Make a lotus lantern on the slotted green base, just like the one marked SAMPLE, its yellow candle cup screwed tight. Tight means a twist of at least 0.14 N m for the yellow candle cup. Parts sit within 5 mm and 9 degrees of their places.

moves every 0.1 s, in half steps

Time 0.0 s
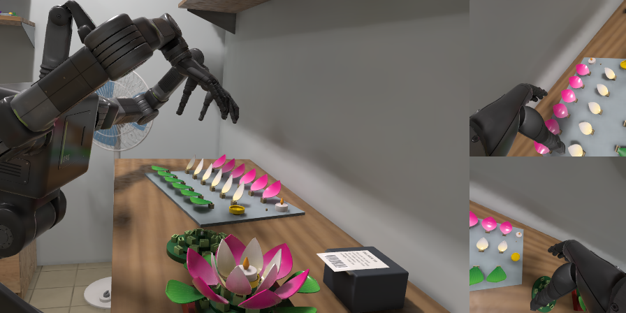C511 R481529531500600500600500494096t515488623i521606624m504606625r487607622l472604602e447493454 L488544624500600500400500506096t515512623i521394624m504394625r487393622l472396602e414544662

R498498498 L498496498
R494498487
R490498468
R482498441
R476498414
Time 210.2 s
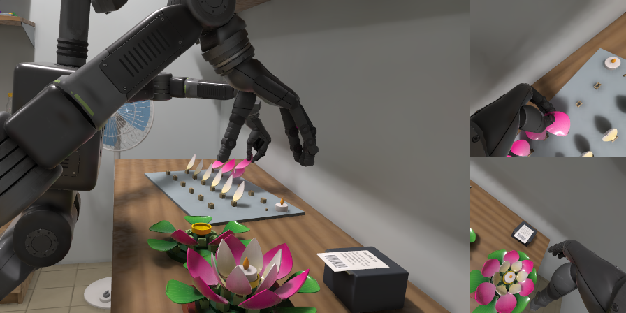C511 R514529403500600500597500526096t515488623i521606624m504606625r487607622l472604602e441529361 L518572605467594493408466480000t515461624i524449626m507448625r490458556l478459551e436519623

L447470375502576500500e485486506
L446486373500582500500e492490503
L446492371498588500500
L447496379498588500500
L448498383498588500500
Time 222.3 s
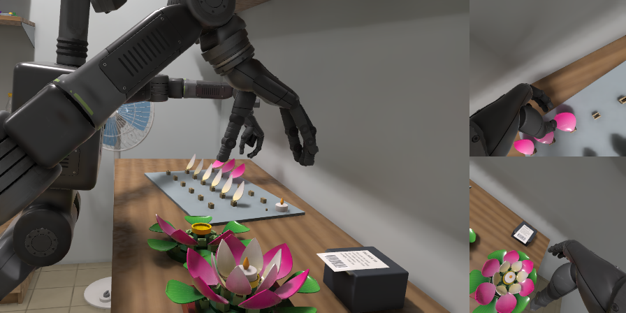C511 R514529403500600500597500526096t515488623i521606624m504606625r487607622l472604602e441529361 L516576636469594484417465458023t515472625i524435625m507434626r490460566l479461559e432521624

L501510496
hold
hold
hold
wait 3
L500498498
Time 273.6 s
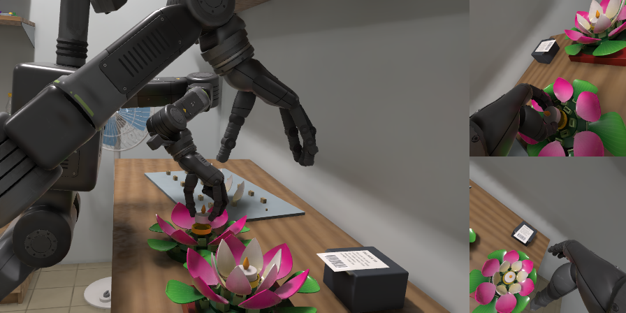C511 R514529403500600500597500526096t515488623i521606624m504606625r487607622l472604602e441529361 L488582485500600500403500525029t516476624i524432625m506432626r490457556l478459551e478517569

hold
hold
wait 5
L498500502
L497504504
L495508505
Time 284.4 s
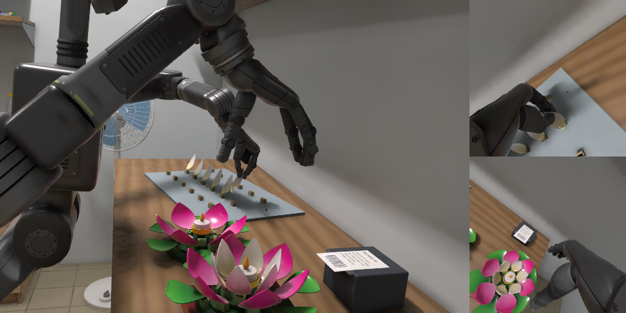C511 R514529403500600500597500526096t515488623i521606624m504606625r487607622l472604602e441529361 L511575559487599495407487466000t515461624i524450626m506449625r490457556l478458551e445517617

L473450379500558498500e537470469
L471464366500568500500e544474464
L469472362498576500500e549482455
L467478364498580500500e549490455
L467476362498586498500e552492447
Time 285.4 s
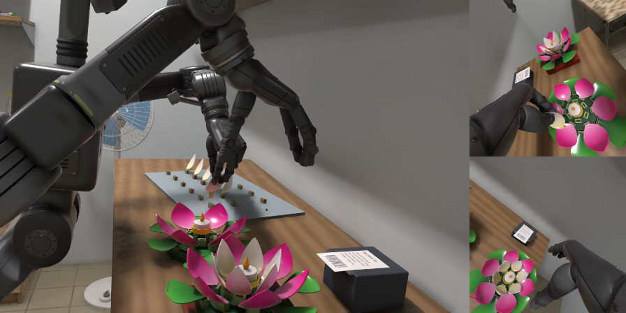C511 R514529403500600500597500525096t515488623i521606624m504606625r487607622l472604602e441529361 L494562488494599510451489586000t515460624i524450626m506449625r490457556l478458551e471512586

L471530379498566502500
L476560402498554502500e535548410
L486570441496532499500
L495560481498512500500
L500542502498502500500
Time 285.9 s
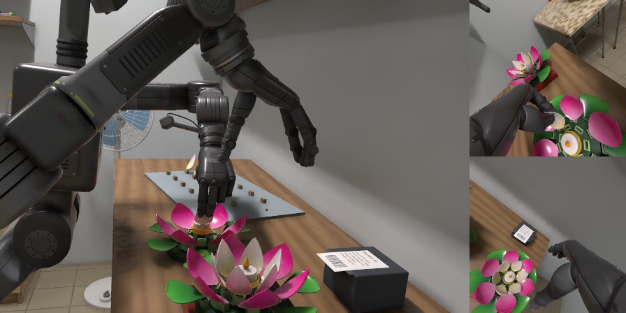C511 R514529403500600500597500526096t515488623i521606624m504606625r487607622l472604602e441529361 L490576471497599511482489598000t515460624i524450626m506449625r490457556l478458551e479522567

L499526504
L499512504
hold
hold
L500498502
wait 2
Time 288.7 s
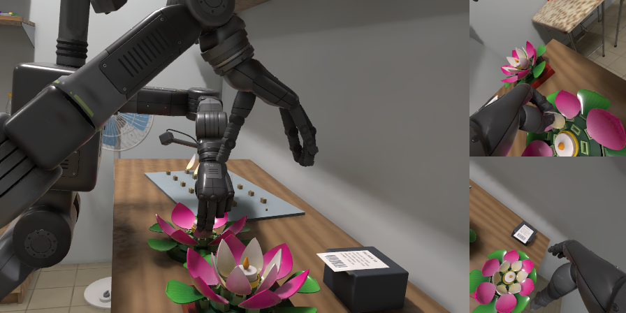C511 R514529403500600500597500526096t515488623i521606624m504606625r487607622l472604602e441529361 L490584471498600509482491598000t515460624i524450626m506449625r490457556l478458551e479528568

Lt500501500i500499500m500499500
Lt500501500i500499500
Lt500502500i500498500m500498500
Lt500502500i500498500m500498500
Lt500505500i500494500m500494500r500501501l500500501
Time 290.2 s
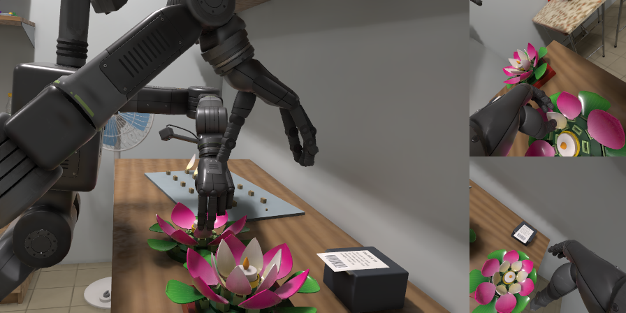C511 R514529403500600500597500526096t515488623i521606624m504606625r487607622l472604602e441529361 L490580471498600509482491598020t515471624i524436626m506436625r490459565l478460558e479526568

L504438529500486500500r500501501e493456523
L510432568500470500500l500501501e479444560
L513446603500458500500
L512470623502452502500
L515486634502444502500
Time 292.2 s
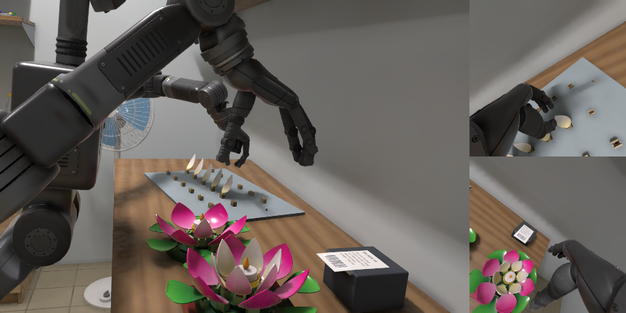C511 R514529403500600500597500526096t515488623i521606624m504606625r487607622l472604602e441529361 L504574584487599493411486456020t515471624i524436626m506436625r490460566l478461560e426518627

L499516504502498500500
hold
hold
hold
L498514502
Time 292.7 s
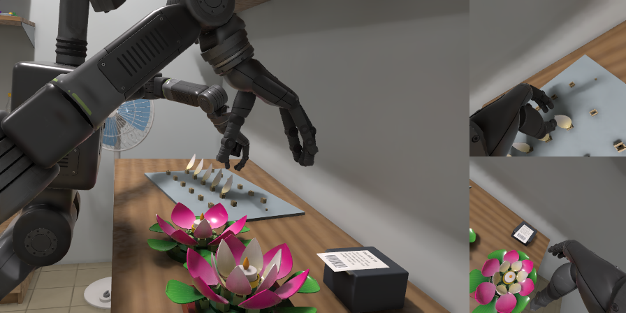C511 R514529403500600500597500526096t515488623i521606624m504606625r487607622l472604602e441529361 L504576584487599494412486455020t515471624i524436626m506436625r490460566l478461560e426519627

L498530500500498498500
L496540499
L496540499
L496534499
L496526499
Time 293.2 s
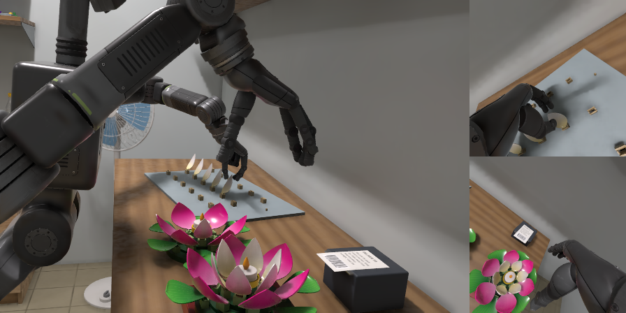C511 R514529403500600500597500526096t515488623i521606624m504606625r487607622l472604602e441529361 L503585584488599494412487454020t515471624i524436626m506436625r490460566l478461560e427523627

L498518500
L498510500
hold
hold
Lt500497500i499504500m500503500
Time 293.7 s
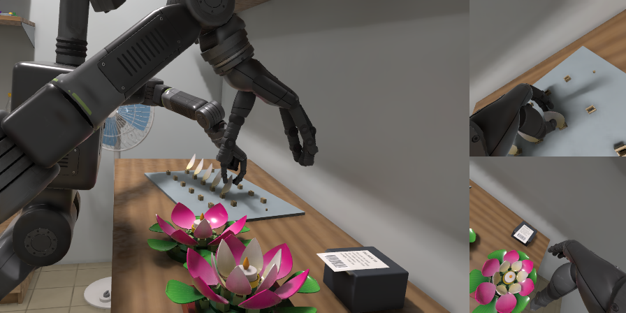C511 R514529403500600500597500526096t515488623i521606624m504606625r487607622l472604602e441529361 L503588584488599494412487455020t515471624i524436626m506436625r490460566l478461560e427524627

Lt500495500i499506500m500505500
Li500506500m500505500
Lt500496500i500507500m500505500
Lt500496500i500506500m500505500
Lt500496500i500507499m500505500
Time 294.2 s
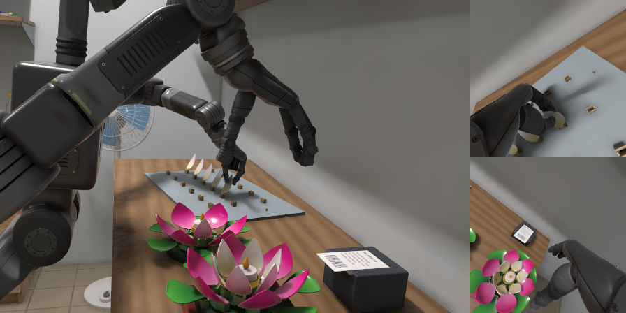C511 R514529403500600500597500526096t515488623i521606624m504606625r487607622l472604602e441529361 L503588584488599494412487455004t515464624i524446626m506444626r490460566l478461560e427524627

Lt500496500m500506500
Lt500496500m500505500
L500498502i500501500
L500496502t500495498i499503499m500502498l501500499
L500492502t501490496i498506498m499504497r500500497l501500497
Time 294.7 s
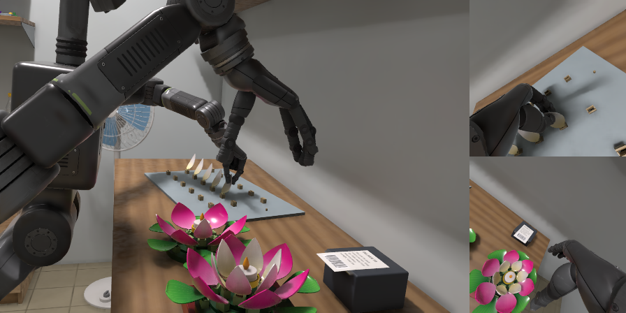C511 R514529403500600500597500526096t515488623i521606624m504606625r487607622l472604602e441529361 L503587584488599494412487454000t515462624i524449626m507448625r490460566l479461559e427524627

L500488502t501486494i498508497m499505496
L500482500t501487495i498507497r500500497l501500497
L500476500i498508497m500506497r500500497l501499497e498484502
L500474500r500500497
L500484502r500500497l500500498
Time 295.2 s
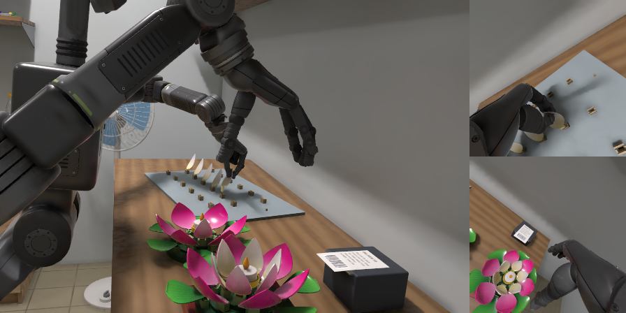C511 R514529403500600500597500526096t515488623i521606624m504606625r487607622l472604602e441529361 L503582584488599494412487455000t515461624i524450625m507449625r490460561l479460555e426521627

Lr500500497l500500498
hold
hold
L498484498500508500500m499505498r500499498l500499498
L495468489500518500500
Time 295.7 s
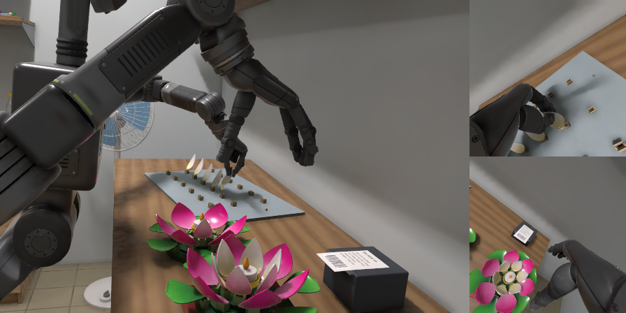C511 R514529403500600500597500526096t515488623i521606624m504606625r487607622l472604602e441529361 L503580583488599494410487458000t515461624i524450625m507449625r490460558l479460552e426521627

L489458462500542500500
L481456437498568500500r499499499l500499499
L477464420498584500500
L475474420498588500500e502488498
L477482420498590500500t502487496r500498499e510492497
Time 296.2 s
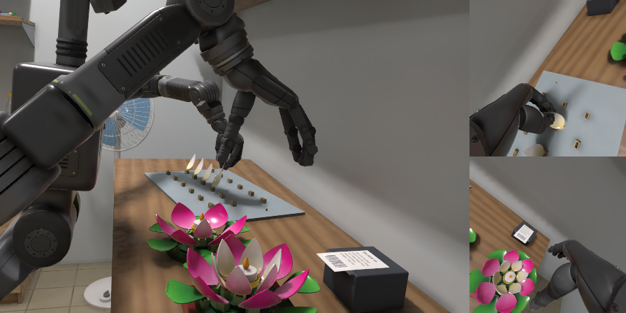C511 R514529403500600500597500526096t515488623i521606624m504606625r487607622l472604602e441529361 L497572566487599502403487520000t515461624i524450625m506449625r490459556l478459551e425518627

L477486424498592500500e519496493
L478488426496594499500e528502490
L478490428496592501500e538502485
L478494432498592502500e547506483
L479492432498592502500e558506474
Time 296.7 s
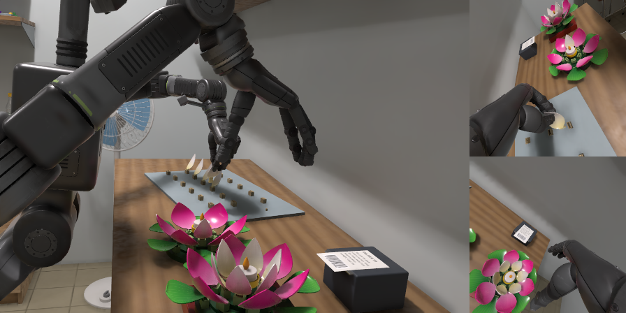C511 R514529403500600500597500526096t515488623i521606624m504606625r487607622l472604602e441529361 L492569548492599511450487586000t515461624i524450625m506449625r490457556l478458551e433518624

L479494434498590502500e565510467
L479492434498592502500e573510458
L479494436498592502500e573512454
L479492436498592500500e579510441
L479494436498590502500e578508435
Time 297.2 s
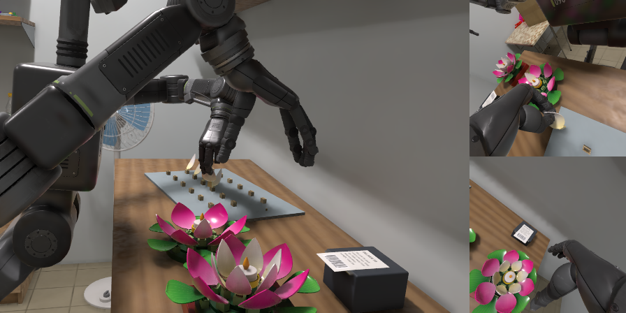C511 R514529403500600500597500526096t515488623i521606624m504606625r487607622l472604602e441529361 L486567530501599512529488595000t515461624i524450625m506449625r490457556l478458551e452520612

L477492436498590502500e578504424
L477492434498590502500e577504412
L478492432500592500500e572504407
L476494432500590500500e568500397
L476496428500590500500e560498390
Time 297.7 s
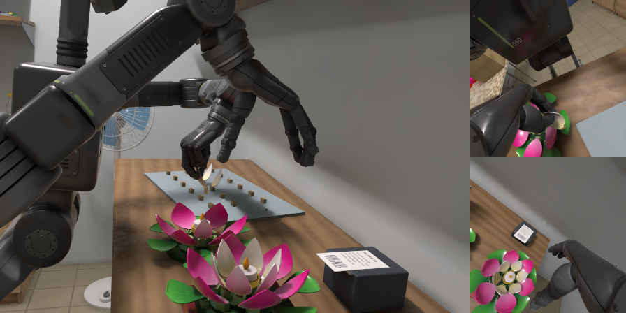C511 R514529403500600500597500525096t515488623i521606624m504606625r487607622l472604602e441529361 L481566512508599508589489543000t515461624i524450625m506449625r490457556l478458551e471521589

L474498426500590500500e554496378
L473502421500590500500e545496371
L472518417500592500500e533482367
L473536421500584500500e520486374
L481550449500556500500
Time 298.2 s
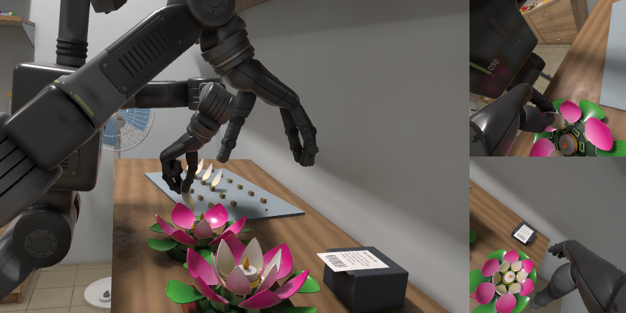C511 R514529403500600500597500526096t515488623i521606624m504606625r487607622l472604602e441529361 L474571491511599500594490467000t515461624i524450625m506449625r490457556l478458551e480519557

L492550483
L499540504
L501524506i497508496
L500510502500500500500
hold
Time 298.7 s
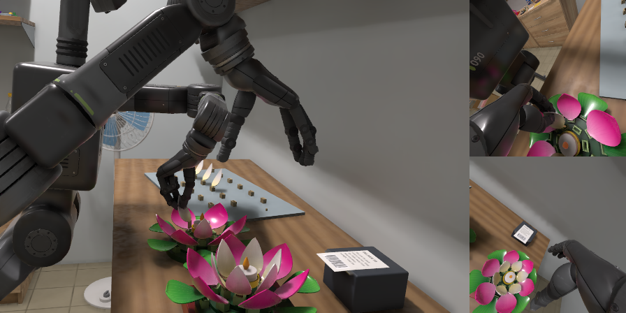C511 R514529403500600500597500526096t515488623i521606624m504606625r487607622l472604602e441529361 L474579491511599500593490464000t515461624i523449625m506449625r490457556l478458551e481524553

hold
hold
hold
hold
L500500502
hold
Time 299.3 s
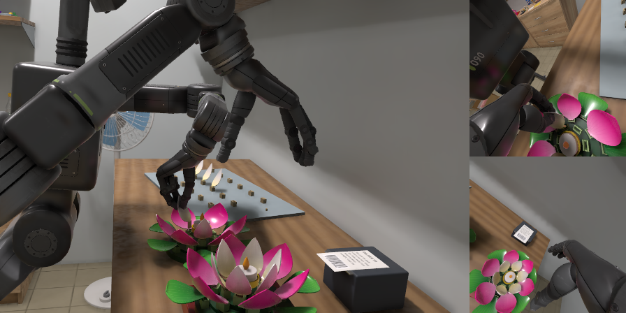C511 R514529403500600500597500526096t515488623i521606624m504606625r487607622l472604602e441529361 L474579491511599500593490464000t515461624i523449625m506449625r490457556l478458551e481524553

hold
hold
L498500502498500500500
L498502502494500501500
L499504504493500503500
L499506504
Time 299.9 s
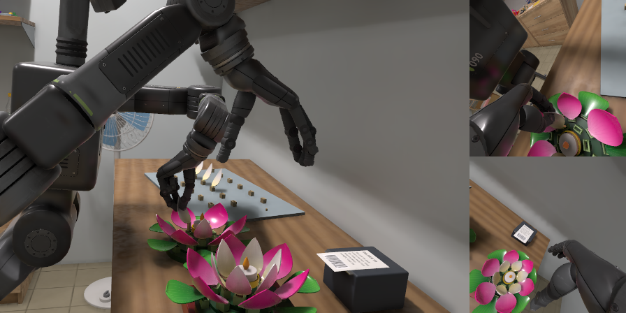C511 R514529403500600500597500526096t515488623i521606624m504606625r487607622l472604602e441529361 L474580491510599497593490464000t515461624i523449625m506449625r490457556l478458551e481525555

L500508502
L500508500
L498510500
L498510502
L500510502
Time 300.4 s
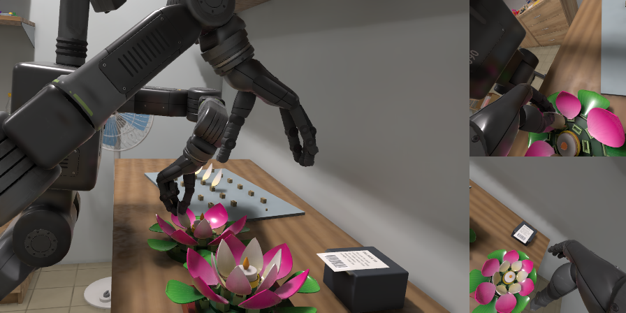C511 R514529403500600500597500526096t515488623i521606624m504606625r487607622l472604602e441529361 L474582490509600497593490464000t515461624i523449625m506449625r490457556l478458551e481527555

L502508502
L502508502
L500506502
L500504502
hold
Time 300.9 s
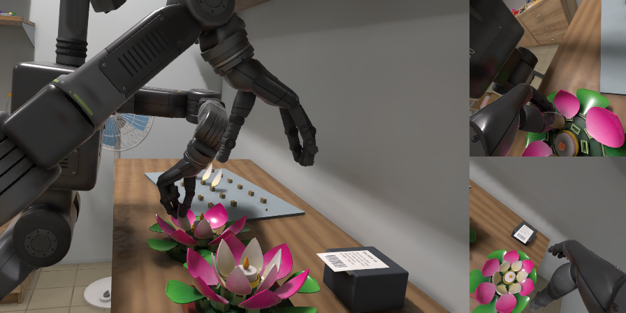C511 R514529403500600500597500526096t515488623i521606624m504606625r487607622l472604602e441529361 L474584490509600497593490464000t515460624i523449625m506449625r490457556l478458551e481528555

L500502502
hold
hold
L500498502
hold
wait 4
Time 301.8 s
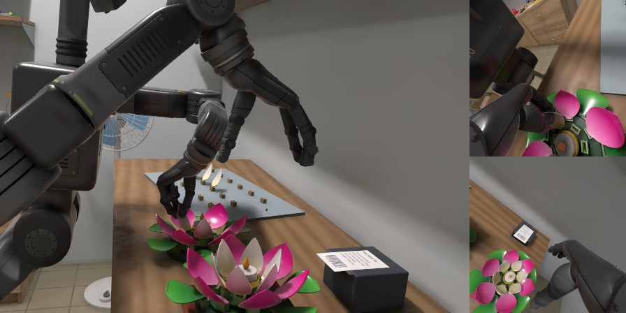C511 R514529403500600500597500525096t515488623i521606624m504606625r487607622l472604602e441529361 L474584491509599497593490464000t515460624i523449625m506449625r490457556l478458551e481528555

Lt502492497i499506498m500503498
Lt500498500i500501500m500501500
Lt500501500i500499500m500499500
Lt500501500i499499500m500499500
L500500500t500502500i500498500m500498500
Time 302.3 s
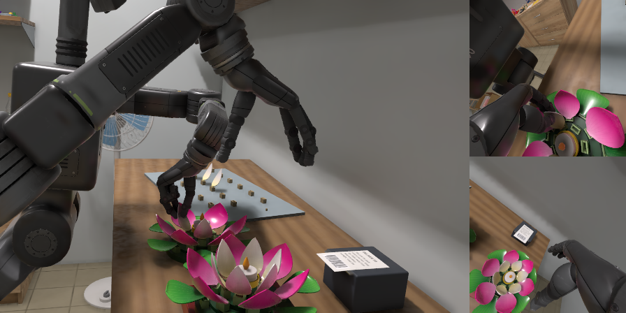C511 R514529403500600500597500526096t515488623i521606624m504606625r487607622l472604602e441529361 L474584491509599497593490464000t515462624i524447626m507447625r490457556l478458551e481528555

Lt500502500i500498500m500497500
Lt500507500i500492500m500492500r500501502l500501501
Lt500508500i500490500m500490500r500502506l501502505
Lt500506500i500491500r500502506l500501504
Lr500503504l500501503
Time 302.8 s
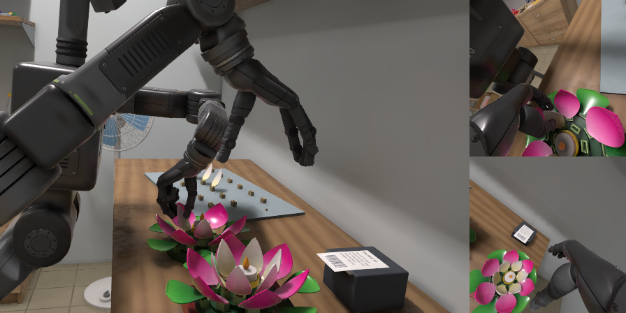C511 R514529403500600500597500526096t515488623i521606624m504606625r487607622l472604602e441529361 L474584490509600497593490464018t515470624i524437625m507436625r490459561l478460555e481528554

Lr500500504l500501504
Ll501501504
L500496502r500499503l501500504
L497488504r500500502
L497476504
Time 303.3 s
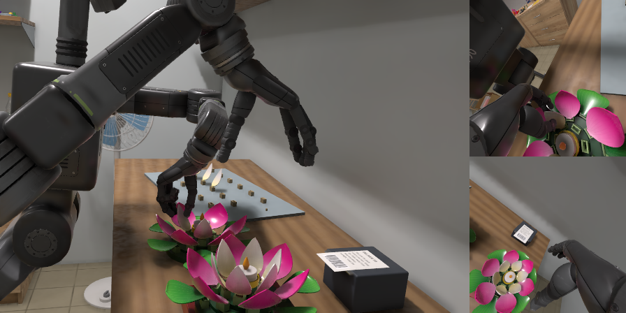C511 R514529403500600500597500526096t515488623i521606624m504606625r487607622l472604602e441529361 L474583491509600497593490464019t515471624i524436625m507436625r490460566l479461559e481528555

L495464503
L495460503
L495466503
L498478502
hold
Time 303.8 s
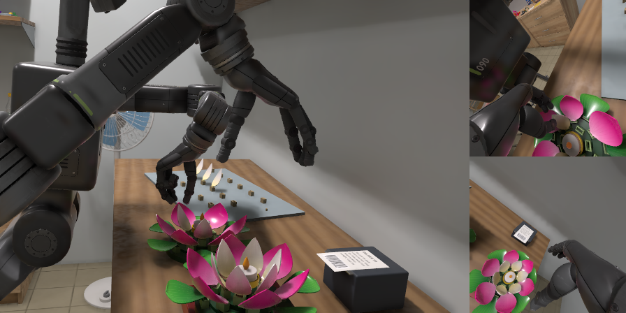C511 R514529403500600500597500526096t515488623i521606624m504606625r487607622l472604602e441529361 L473575491510599497593490464020t515471624i524436625m507436625r490460566l479461560e481524555

hold
hold
B498500500
B489498500
L496498501 B475495500
L490496499 B462493500
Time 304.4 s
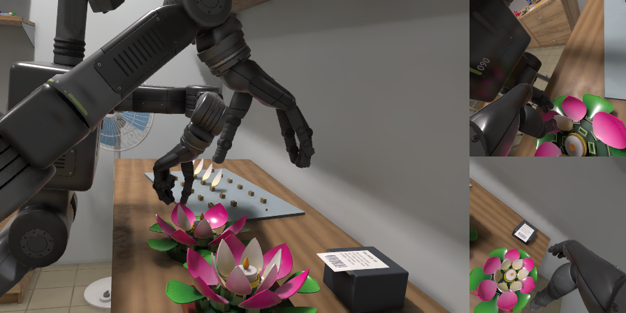C511 R511530401499600500597501526096t515488623i521606624m504606625r487607622l472604602e436529359 L470576489509600496593491464020t515471624i524436625m507436625r490460566l479461560e476524553

B452491500
B448490500
B449491500
B457493500
B469494500
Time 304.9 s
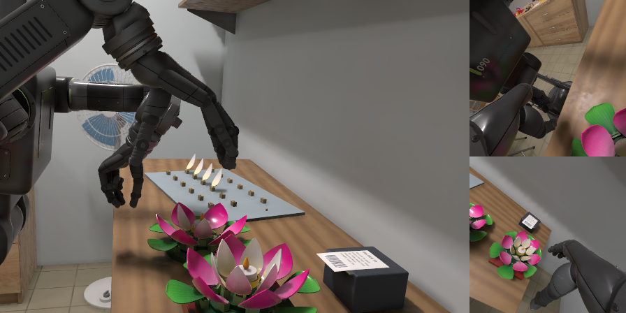C511 R484529389500600500597500525096t515488623i521606624m504606625r487607622l472604602e412529348 L444575477510599497593490464020t515471624i524436625m507436625r490460566l479461560e452524542

B483497500
hold
hold
hold
hold
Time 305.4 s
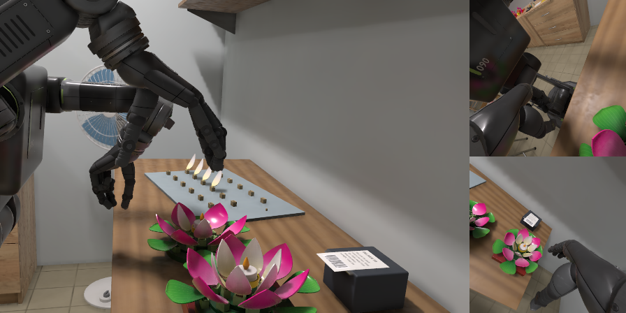C511 R482529388499600500597501526096t515488623i521606624m504606625r487607622l472604602e409528346 L441576476509600497593490464020t515471624i524436625m507436625r490460566l479461560e448524540

hold
hold
hold
hold
L501496504500498500500
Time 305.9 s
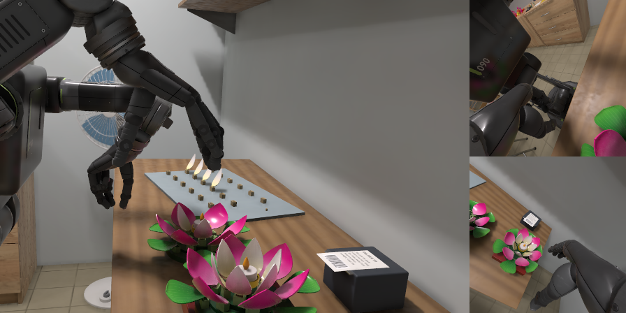C511 R481529388500600500597500525096t515488623i521606624m504606625r487607622l472604602e409529346 L441575476509599497593490464020t515471624i524436625m507436625r490460566l479461560e448524540

L503480510500490500500e499476510
L509464523500476500500e496456530
L522458556500456500500e485454573
L534460586498436500500
L541470605498424500500
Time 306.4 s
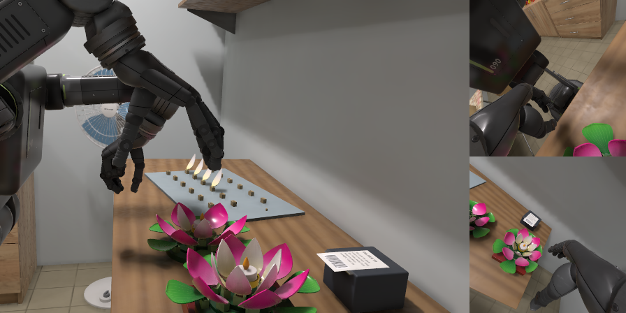C511 R481529387500600500597500526096t515488623i521606624m504606625r487607622l472604602e408528346 L445567486510599500599490494020t515471624i524436625m507436625r490460566l479461560e445516555

L543484607500418500500
L544492603502416500500
L541496597502416500500
L537498590500416498500
L537498590500414498500e431500587
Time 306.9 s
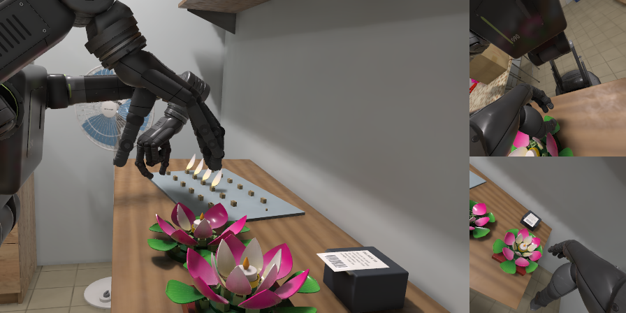C511 R481529388500600500597500526096t515488623i521606624m504606625r487607622l472604602e408528346 L457565512508599507576489564020t515471624i524436625m507436625r490460566l479461560e431517584

L536500588500416498500e431494575
L536500588502416500500e430496567
L536498586500416500500e431494557
L534498584500416500500
L534498584502416498500
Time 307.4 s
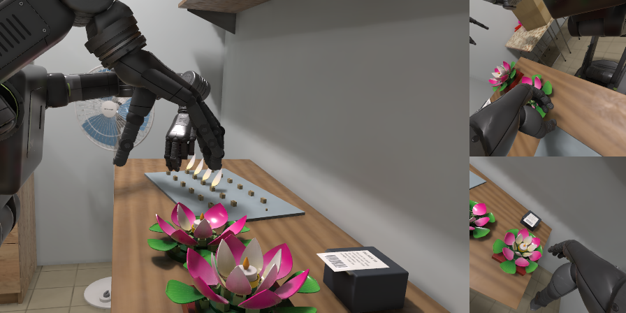C511 R481529388500600500597500526096t515488623i521606624m504606625r487607622l472604602e408529346 L466565534500599511511489599020t515471624i524436625m507436625r490460566l479461560e413516601

L534500584502416498500
L536498584502416500500e443488530
L536500588502414500500
L536498586502416500500
L536498588500416500500
